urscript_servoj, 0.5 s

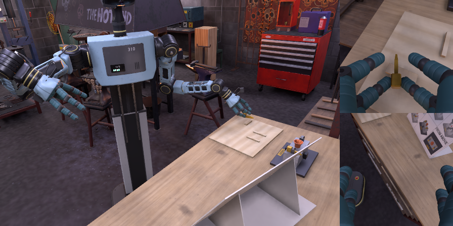R joints 71 47 -39 76 -72 96 -150, 549 -210 388, 8 73 -68, 100 -2 9, 112, tips 19 -66 131, 19 66 131, -19 66 131, -19 -66 131. L joints -26 -2 54 118 18 -50 93, 270 610 68, 49 58 -65, 77 -64 0, 30, tips 19 23 131, 19 -23 131, -19 -13 129, -19 12 129. Torso joints 821. Base. Camera 1319 -123 705, -86 24 -45, 29 95 -5
servoj([1.2343, 0.8134, -0.6832, 1.3296, -1.2518, 1.6731, -2.6141]) # right
rq_move(0) # right
set_thumb([0.019, -0.066, 0.131]) # right
set_index([0.019, 0.066, 0.131]) # right
set_middle([-0.019, 0.066, 0.131]) # right
set_ring([-0.019, -0.066, 0.131]) # right
servoj([-0.4554, -0.0325, 0.9405, 2.0578, 0.3082, -0.8786, 1.6300]) # left
rq_move(187) # left
set_thumb([0.019, 0.023, 0.131]) # left
set_index([0.019, -0.023, 0.131]) # left
set_middle([-0.019, -0.013, 0.129]) # left
set_ring([-0.019, 0.012, 0.129]) # left
set_torso([0.821])
set_base([0.000, 0.000, 0.0000])

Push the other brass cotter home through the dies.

servoj([1.2329, 0.8153, -0.6823, 1.3328, -1.2505, 1.6727, -2.6132]) # right
servoj([-0.1735, 0.2519, 0.7860, 1.8270, 0.2964, -0.9987, 1.6038]) # left
rq_move(188) # left
set_index([0.019, -0.023, 0.132]) # left
set_middle([-0.019, -0.001, 0.124]) # left
set_ring([-0.019, 0.001, 0.124]) # left
set_base([0.000, 0.000, 0.0003])
